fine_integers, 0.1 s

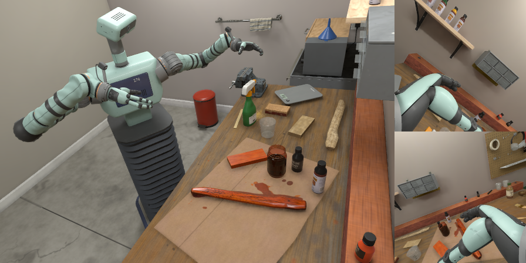R 470 -23 394, -9 88 -47, 100 7 -6, 81, tips 13 -10 103, 18 89 104, 3 90 105. L 315 533 358, 87 -49 -10, -48 -87 11, 81, tips 13 9 104, 18 -87 105, 3 -88 105. Camera 1293 -166 783, -77 29 -57, 45 88 -15
46977,-2258,39413,-15086,-15695,-8432,8060,1260,-1033,10330,1784,8897,10429,338,8961,10529,31545,53301,35840,20236,-4121,17809,8060,1263,903,10373,1781,-8734,10486,340,-8781,10522

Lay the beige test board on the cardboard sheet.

47001,-2310,39454,-15075,-15697,-8435,8060,1258,-1031,10331,1785,8896,10429,337,8961,10529,33958,55708,31666,20386,-4926,16959,8060,1280,924,10381,1778,-8728,10500,339,-8746,10526
